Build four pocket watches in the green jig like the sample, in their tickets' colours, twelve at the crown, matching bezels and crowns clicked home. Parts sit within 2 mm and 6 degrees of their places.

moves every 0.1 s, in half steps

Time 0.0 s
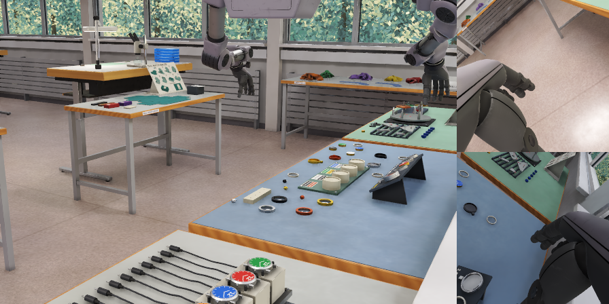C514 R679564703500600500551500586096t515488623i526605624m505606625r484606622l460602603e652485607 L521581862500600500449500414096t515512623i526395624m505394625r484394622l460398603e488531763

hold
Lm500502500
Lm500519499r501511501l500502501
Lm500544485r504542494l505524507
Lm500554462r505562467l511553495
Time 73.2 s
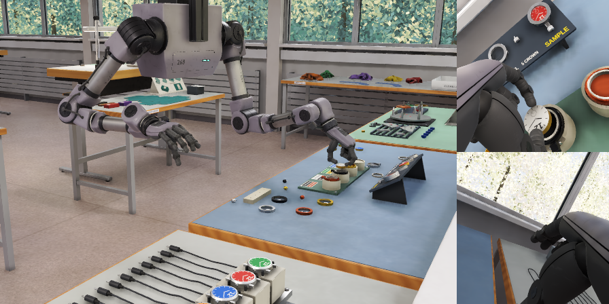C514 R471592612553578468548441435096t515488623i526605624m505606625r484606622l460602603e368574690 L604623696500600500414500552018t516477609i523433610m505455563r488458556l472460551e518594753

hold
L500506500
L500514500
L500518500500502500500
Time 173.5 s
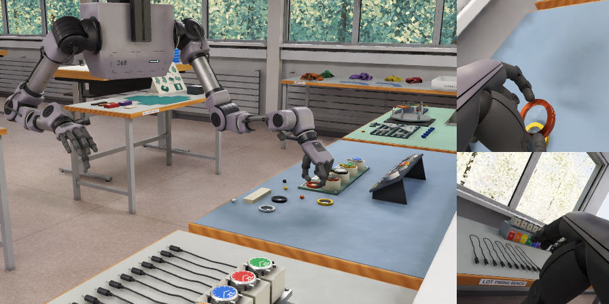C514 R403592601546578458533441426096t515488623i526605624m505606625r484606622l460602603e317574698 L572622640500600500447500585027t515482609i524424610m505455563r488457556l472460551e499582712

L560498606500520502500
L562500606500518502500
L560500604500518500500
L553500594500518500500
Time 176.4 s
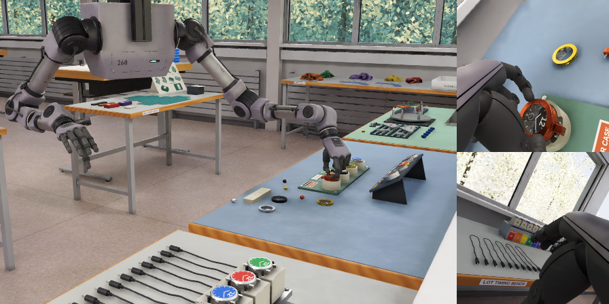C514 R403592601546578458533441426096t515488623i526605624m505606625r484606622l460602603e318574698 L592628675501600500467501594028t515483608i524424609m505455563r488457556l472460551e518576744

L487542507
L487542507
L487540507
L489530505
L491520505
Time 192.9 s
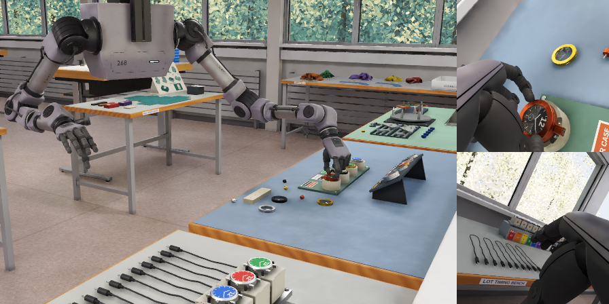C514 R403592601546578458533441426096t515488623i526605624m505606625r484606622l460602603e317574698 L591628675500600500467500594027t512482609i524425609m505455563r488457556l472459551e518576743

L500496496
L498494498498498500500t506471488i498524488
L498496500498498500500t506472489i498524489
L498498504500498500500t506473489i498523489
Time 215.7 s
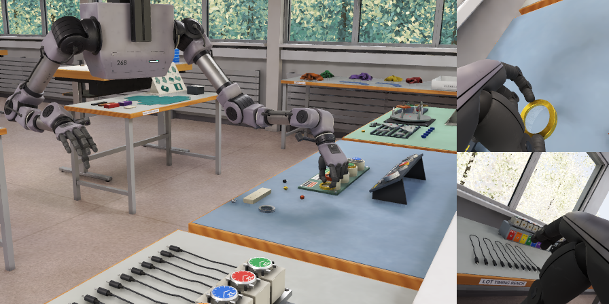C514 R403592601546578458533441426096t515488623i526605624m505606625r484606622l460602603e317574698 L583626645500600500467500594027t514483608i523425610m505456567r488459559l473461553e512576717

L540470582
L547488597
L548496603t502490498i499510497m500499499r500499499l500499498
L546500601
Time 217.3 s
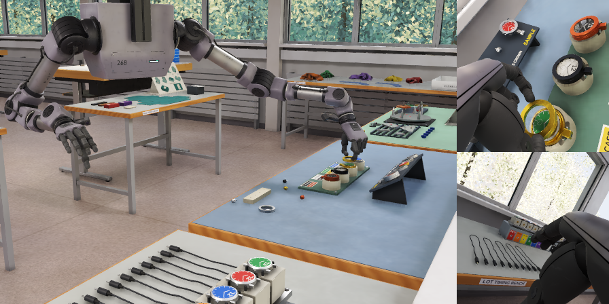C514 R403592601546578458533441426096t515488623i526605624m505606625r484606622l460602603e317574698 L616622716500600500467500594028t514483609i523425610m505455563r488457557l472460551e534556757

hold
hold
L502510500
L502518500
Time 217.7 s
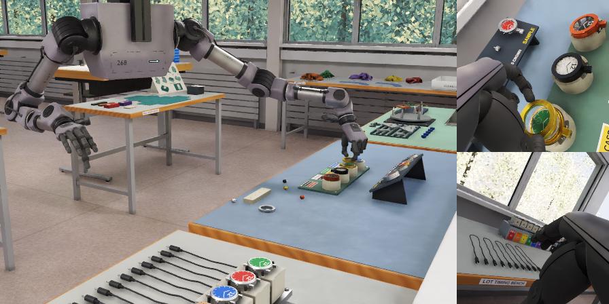C514 R403592601546578458533441426096t515488623i526605624m505606625r484606622l460602603e317574698 L616623716500600500467500594028t514483609i523425610m505455563r488457557l472460551e534556756

L500518498
L500512500
L500510500
L500510500
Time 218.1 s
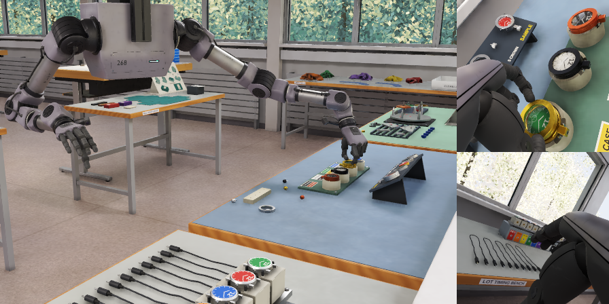C514 R403592601546578458533441426096t515488623i526605624m505606625r484606622l460602603e317574698 L616626716500600500467500594028t514483609i523425610m505455563r488457557l472460551e534557753

L500508500
L500504500
hold
L500502500
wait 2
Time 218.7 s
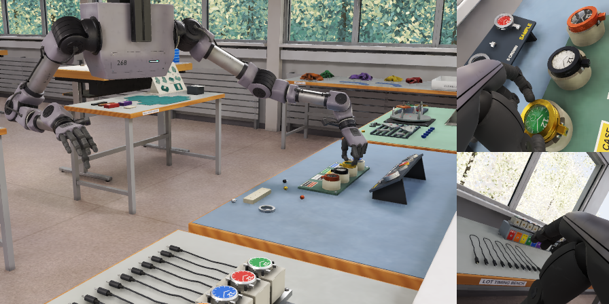C514 R403592601546578458533441426096t515488623i526605624m505606625r484606622l460602603e317574698 L616627716500600500467500594028t514483609i523425610m505455563r488457557l472460551e534556752

L500504502t504483496i499516494r500501500l500501501
L498506504t505473491i498525488m500501501
L496512504t505470489i498528485
L494518501t505469488m500500499l500499500
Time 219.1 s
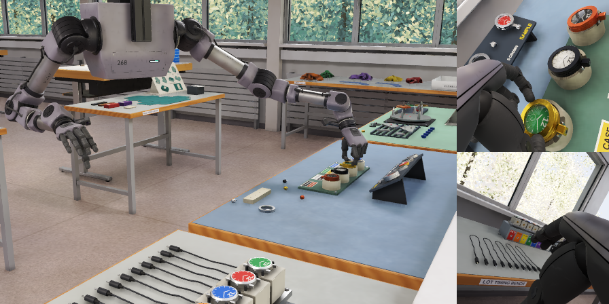C514 R403592601546578458533441426096t515488623i526605624m505606625r484606622l460602603e317574698 L616627716500600499467501594027t514482609i523425609m505456564r488458557l472460552e534556752

L492526501r500499499l500499499
L488532501t504470489i498527487
L486538503502500500500t504471490
L486544503t504470489
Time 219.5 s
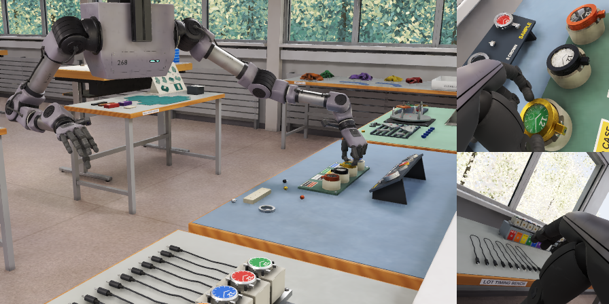C514 R403592601546578458533441426096t515488623i526605624m505606625r484606622l460602603e318574698 L616628716501600499467501594028t514482607i524424608m505455563r488457556l472460551e534557752

L486542503
hold
L496502498500500500500
hold
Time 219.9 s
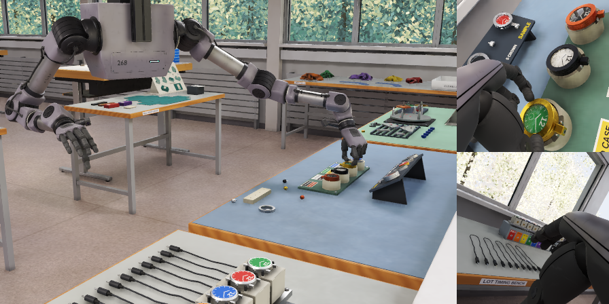C514 R403592601546578458533441426096t515488623i526605624m505606625r484606622l460602603e318574698 L616628716501600500467500594027t513482608i524424609m505455563r488457556l472460551e534557753

R498498500 Lt505470489i498529487
hold
hold
L496506500
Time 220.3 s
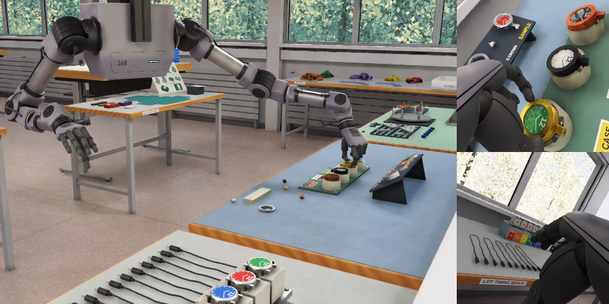C514 R403592601546578458533441426096t515488623i526605624m505606625r484606622l460602603e318574698 L616627716501600500467501594027t513482609i524425609m505455563r488457556l472460551e534557752

L496504500
L496502500
Lt506471488i498527486
L498498502500500502500t506472489i498526487
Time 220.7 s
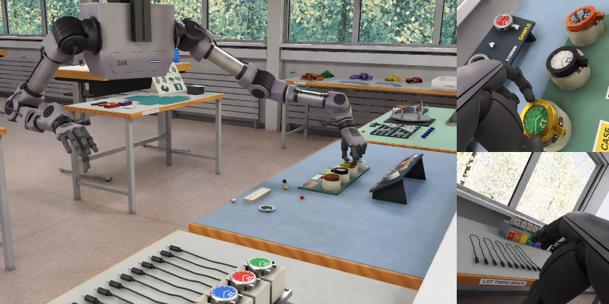C514 R403592601546578458533441426096t515488623i526605624m505606625r484606622l460602603e318574698 L616627716500600500467501594027t512482609i523425610m505455563r488457556l472460551e534557753

L498496502t506473489i498525487
L498498502t506474490
Li498525488
Li498524488
hold
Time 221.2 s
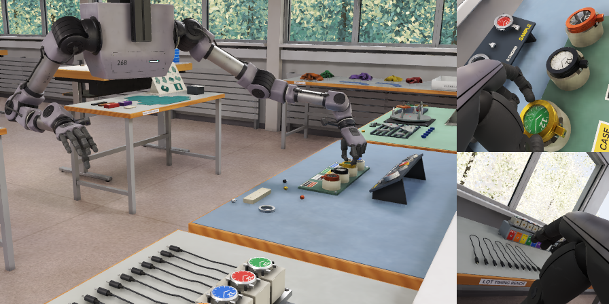C514 R403592601546578458533441426096t515488623i526605624m505606625r484606622l460602603e318574698 L616627716500600499467501594027t512481609i523425610m505455563r488457556l472460551e534557754

L498500502502500500500t506475491
L497502506
L497504508
L497502508
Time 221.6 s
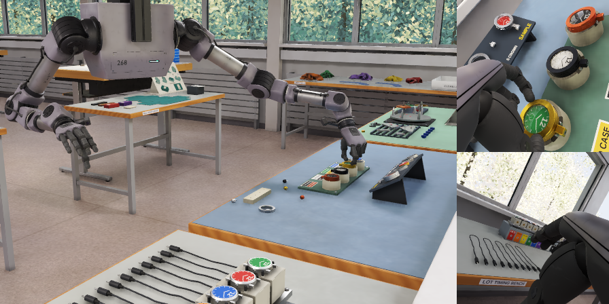C514 R403592600546578458533441426096t515488623i526605624m505606625r484606622l460602603e318574698 L616627716500600500466500594026t513481609i524424610m505455563r488457556l472460551e533557754

L497498506
L497496506
L498496504
L500498500
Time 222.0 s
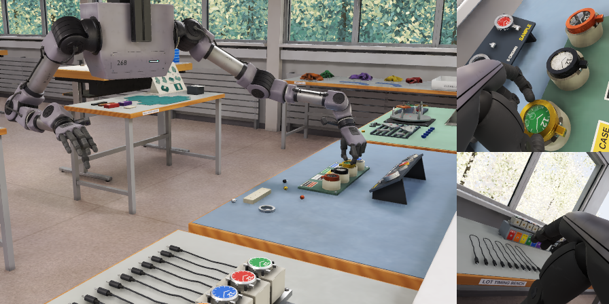C514 R403592601546578458533441426096t515488623i526605624m505606625r484606622l460602603e318574698 L615626716500600500466500594026t514481610i524424610m505455563r488457556l472460551e533557755

L502500498
hold
hold
hold
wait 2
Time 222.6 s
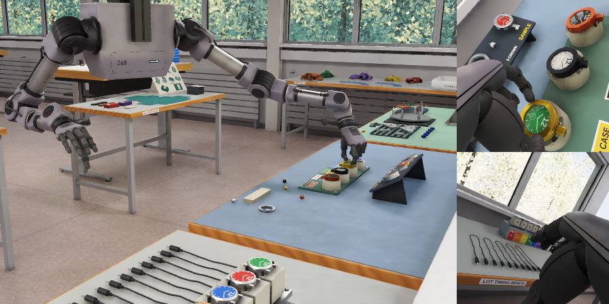C514 R403592601546578458533441426096t515488623i526605624m505606625r484606622l460602603e318574698 L616626716500600500467500594027t513481610i523425610m505455563r488457556l472460551e534557754

hold
L500496498
hold
hold
hold
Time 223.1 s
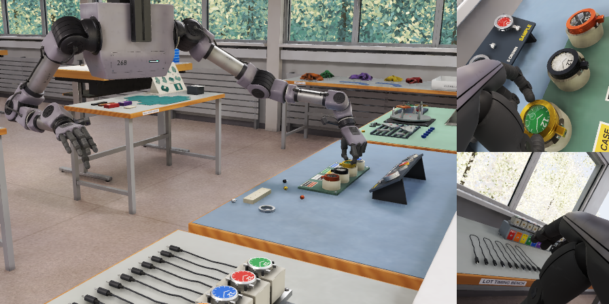C514 R403592601546578458533441426096t515488623i526605624m505606625r484606622l460602603e318574698 L616626716500600500467500594026t513481610i523425610m505455563r488457556l472460551e534557754

L502502502
L504504502
L504506500
L502508500
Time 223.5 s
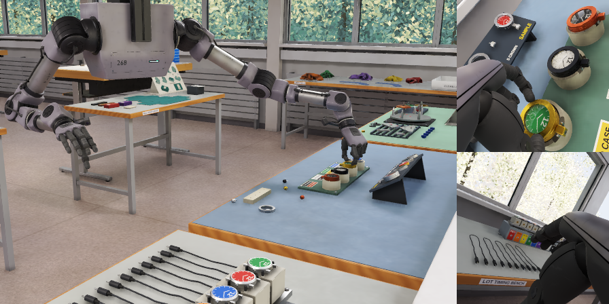C514 R403592601546578458533441426096t515488623i526605624m505606625r484606622l460602603e318574698 L616627716500600500467500594027t514482610i523425610m505455563r488457556l472460551e534557752

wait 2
Lt504480494i499519492
Lt501493498i499507498
L500504502t500501500i500499500
hold
Lt500501500
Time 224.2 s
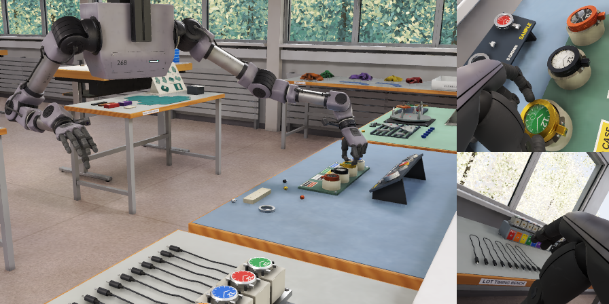C514 R403592601546578458533441426096t515488623i526605624m505606625r484606622l460602603e318574698 L616627716500600500467500594028t514483609i524425609m505455563r488457556l472460551e534556752

Li500498500
Lt500504501i500496503m500500502r500501502l500501501
Lt501507504i501493507m500501505r500502504l500502504
Lt501505504i500496505m500500506r500503506l501502505
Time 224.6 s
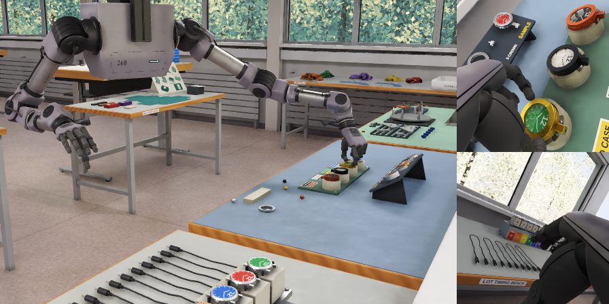C514 R403592601546578458533441426096t515488623i526605624m505606625r484606622l460602603e318574698 L616627716500600500467500594034t514487611i524419613m505456565r488458558l472461552e534556752

Lm500500506r500502506l500502505
Lm500500505r500501505l500501504
Li500501499m500501505r500500504l500500503
L500498500l500500502
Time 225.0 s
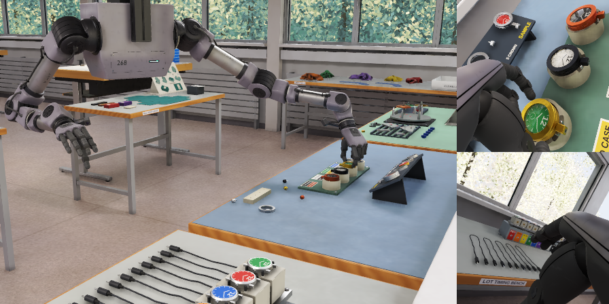C514 R403592601546578458533441426096t515488623i526605624m505606625r484606622l460602603e318574698 L616627716500600500467500594037t515489614i524418615m505456572r489460564l473463558e534556752

hold
hold
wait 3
L500502500
hold
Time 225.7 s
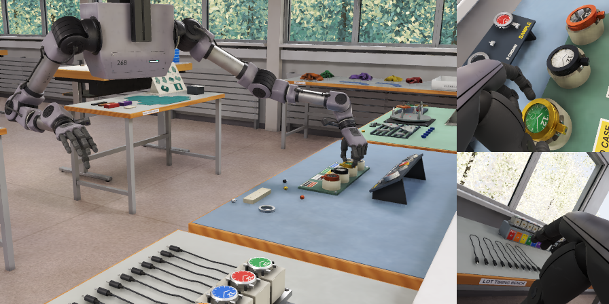C514 R403592601546578458533441426096t515488623i526605624m505606625r484606622l460602603e318574698 L616627716500600500467500594036t515489614i524419615m505457574r489460566l473463559e534556752

L498500500
hold
hold
L500498500t501498498i500502498
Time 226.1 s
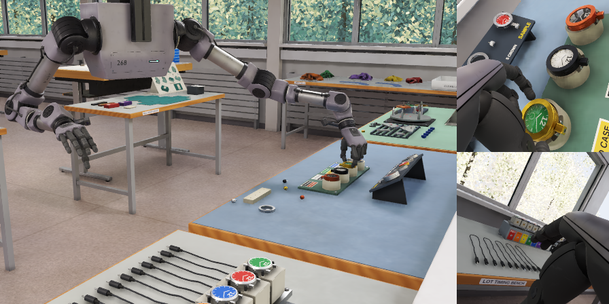C514 R403592601546578458533441426096t515488623i526605624m505606625r484606622l460602603e318574698 L616627716500600500467500594036t515489614i524419614m505457574r489460566l473463559e534557752

L500494500t501494495i500505495
L500492500t500491495i499508495
L500490500t500490497i499509498
L500490500t500492499i499510500
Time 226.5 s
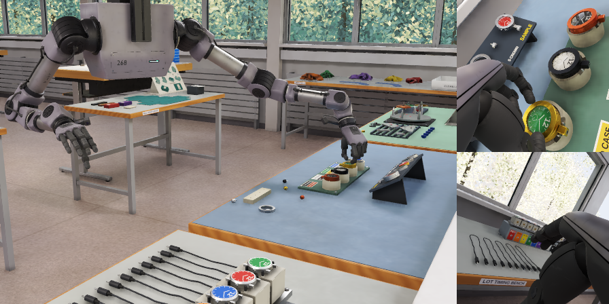C514 R403592601546578458533441426096t515488623i526605624m505606625r484606622l460602603e318574698 L616626716500600500467500594023t515480609i523428610m505457574r489460566l473463559e534557754

L498492498i499505500
L489496487500496500500t500498500i500504500
L477500472500492500500
L457502450500484500500t500499500
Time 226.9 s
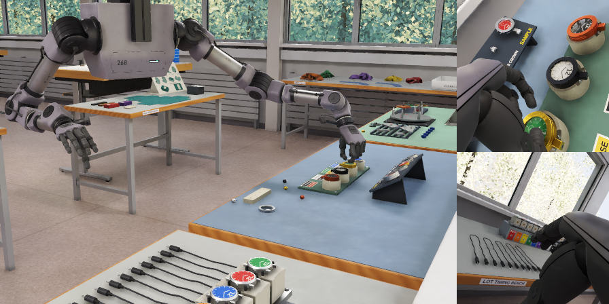C514 R403592601546578458533441426096t515488623i526605624m505606625r484606622l460602603e318574698 L614624713500600501464499593015t516475608i523434610m505457574r489460566l473463559e531559758

L442502430500478500500t500498500
L428502415500474500500t500501499i500501499
L421500406498472500500t500498499i500504498m500500498r500500498l500500499
L421500404498470500500t500498500i500501500m500500501r500500501l500500501
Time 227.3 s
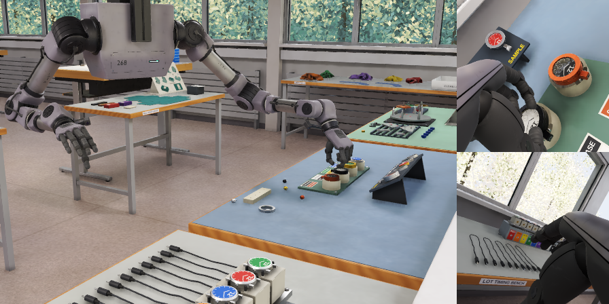C514 R403592601546578458533441426096t515488623i526605624m505606625r484606622l460602603e318574698 L597625693500600501445500583012t516474608i522437609m505457573r489460565l473463559e521570762

L423500404500470500500t500498500i500501500m500500499r500500499l500499500
L423500402500470500500i500498501m500500501r500500501l500500501
L423500404500470500500
L421500404500470500500
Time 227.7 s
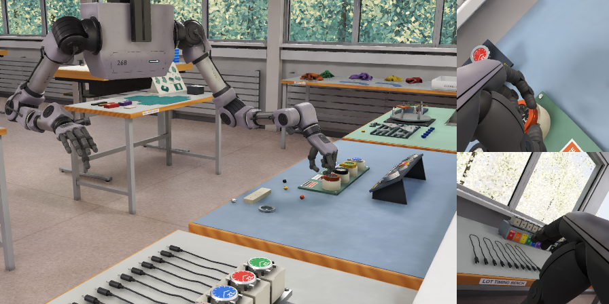C514 R403592601546578458533441426096t515488623i526605624m505606625r484606622l460602603e318574698 L580625672500600500427500569011t516472608i522435610m505457574r489460566l473463560e506584747

L423500406500472500500t500500501
L432502417500476500500
L444504432500480500500
L462508454502486500500
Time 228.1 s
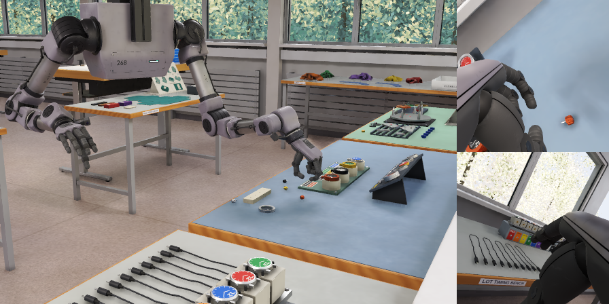C514 R402592601546578458533441426096t515488623i526605624m505606625r484606622l460602603e318574698 L566625655499600500417500555011t516472609i523435610m505457574r489460566l473463560e490590727

L478508474502492500500
L491506487500496500500
hold
hold
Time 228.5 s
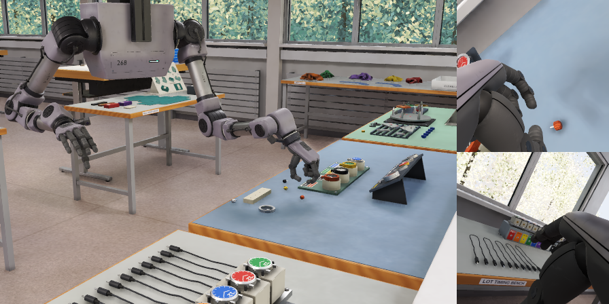C514 R403592601546578458533441426096t515488623i526605624m505606625r484606622l460602603e318574698 L564626653499600500415500553011t516472609i523435610m505457574r489460566l473463560e487590722

hold
L496520496500496500500
L495542493500492500500
L491552491500490500500
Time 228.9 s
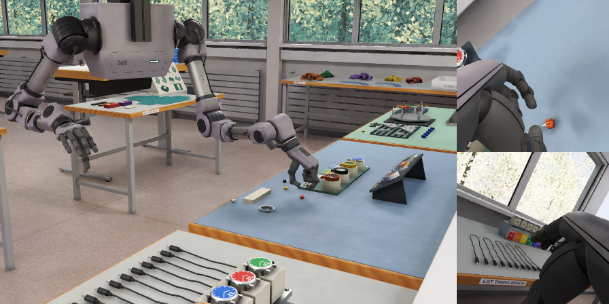C514 R403592601546578458533441426096t515488623i526605624m505606625r484606622l460602603e318574698 L563632652499600500413499549011t516472609i523435610m505457574r489460566l473463560e485590721

L493548491500490498500
L497538494
L500524498500498500500
L502512500
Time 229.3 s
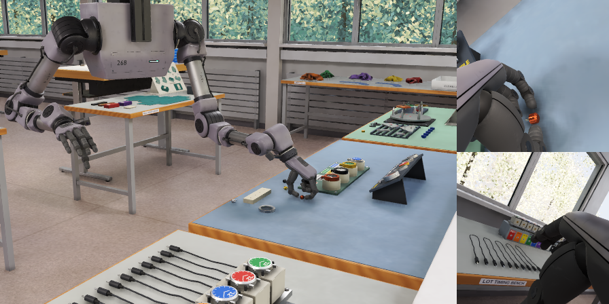C514 R403592601546578458533441426096t515488623i526605624m505606625r484606622l460602603e318574698 L563639651500600500411500546011t516472609i523435610m505457574r489460566l473463560e484590719

L502508500
hold
hold
hold
Lt500496500i500504500
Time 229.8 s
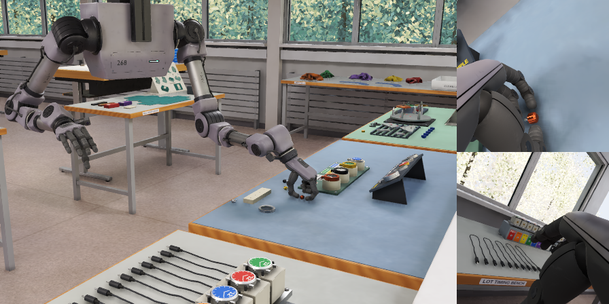C514 R403592601546578458533441426096t515488623i526605624m505606625r484606622l460602603e318574698 L563640651500600500411500546011t516472609i523435610m505457574r489460566l473463560e484590719

Lt500495500i500505500
Li500505500
Lt500497500i500505500
Li500505500
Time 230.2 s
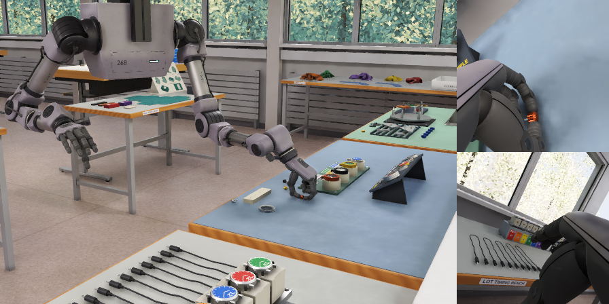C514 R403592601546578458533441426096t515488623i526605624m505606625r484606622l460602603e318574698 L563640651500600500411500546003t516467609i522441610m505457574r489460566l473463560e484590719

Lt500498500i500505500
Lt500500499i500501499
Lt501497497i500503497m500500498r500500498l500500498
Lt501494497i500505496m500500497r500500497
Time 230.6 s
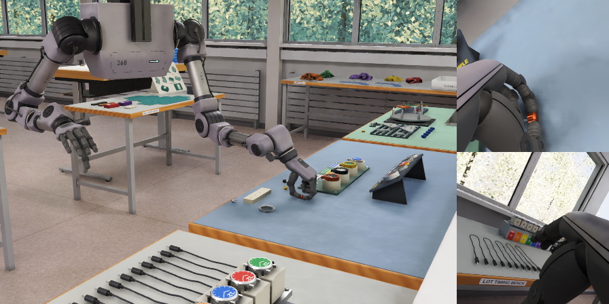C514 R403592601546578458533441426096t515488623i526605624m505606625r484606622l460602603e318574698 L563640651500600500411500546002t516467608i522444609m505457573r489460565l473463559e484590719

Lm500500497r500500497l500500497
Lt501494498i500506498m500500497r500500497
Lm500500497r500500497l500500498
Lt501494498m500500497r500500497l500500498
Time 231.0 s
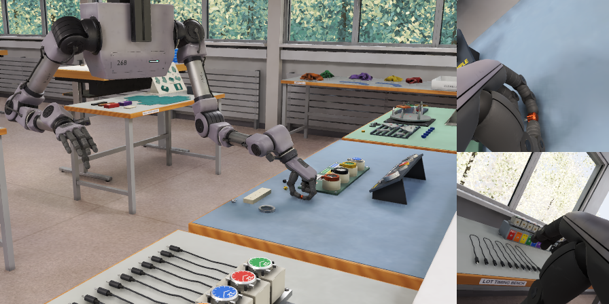C514 R403592601546578458533441426096t515488623i526605624m505606625r484606622l460602603e318574698 L563640651500600500411500546001t516466608i522444609m505457569r489460561l473463556e484590719

Li500507497m500500497r500500497l500500498
hold
L500498500t501495498i500505497m500500497r500499498l500499498
L500492500m500500497r500499498l500499498
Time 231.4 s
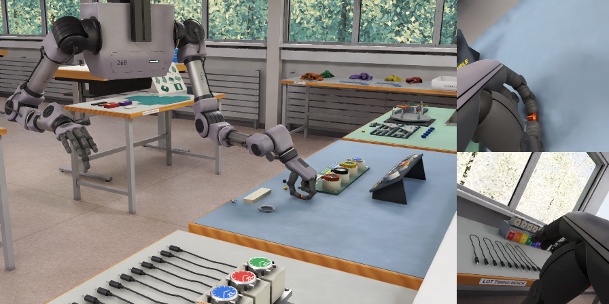C514 R403592601546578458533441426096t515488623i526605624m505606625r484606622l460602603e318574698 L563640651500600500411500546001t515466608i522445610m505456565r488459558l473462553e484590719

L500484500t501496499i500504498l500499498
L500476500m500499498r500499499
L504466502500504500500m500499500l500499499
L509452509500512500500t501496498r500499500l500499500
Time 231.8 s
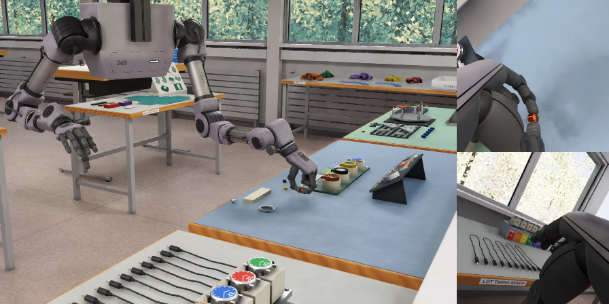C514 R402592601546578458533441426096t515488623i526605624m505606625r484606622l460602603e318574698 L563633651500600500412500548002t515467609i522444610m505456564r488458556l472461552e484590720

L518446518500524500500m500500501r500500501
L528448525500538500500i500503498m500500501
L537460534500552500500t501497499r500500501l500500501
L546476541500564500500m500500501r500500501
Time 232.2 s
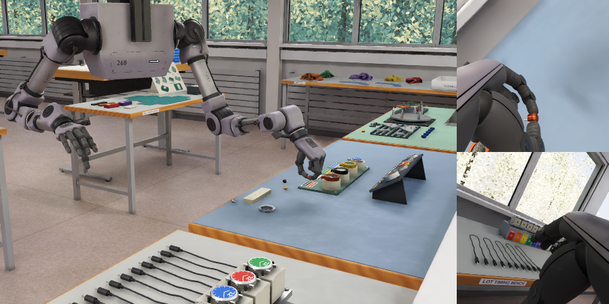C514 R403592601546578458533441426096t515488623i526605624m505606625r484606622l460602603e317574698 L569624656500600500428500569002t515467608i522444610m505456565r488458557l472460552e494589729

L550490547500570502500
L550498547500570502500
L552498547500572502500
L552500547500572502500
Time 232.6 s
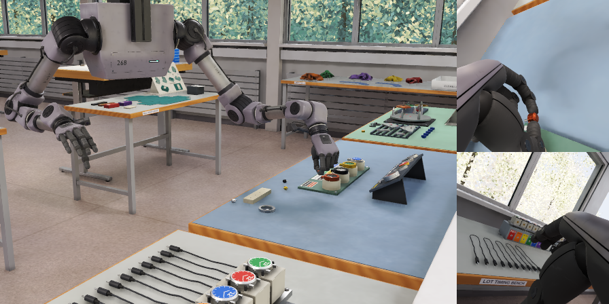C514 R403592601546578458533441426096t515488623i526605624m505606625r484606622l460602603e317574698 L581623668500600501480499598002t515467608i522444610m505456565r488458558l472461553e513580741

L550498543498564500500
L541498536498554500500
L529500529500542502500
L520500518500528500500
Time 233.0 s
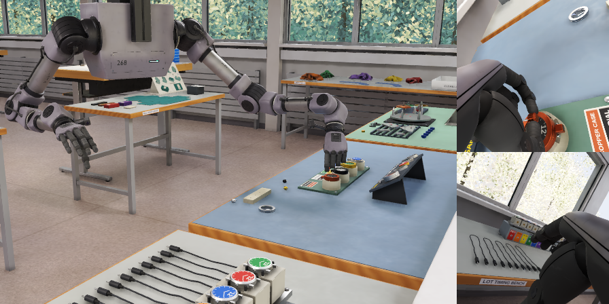C514 R403592601546578458533441426096t515488623i526605624m505606625r484606622l460602603e318574698 L589623675500600500517500599002t515467608i522444610m505456565r488458558l472461553e525569738

L511500509500514500500
hold
L500500500500502500500
hold
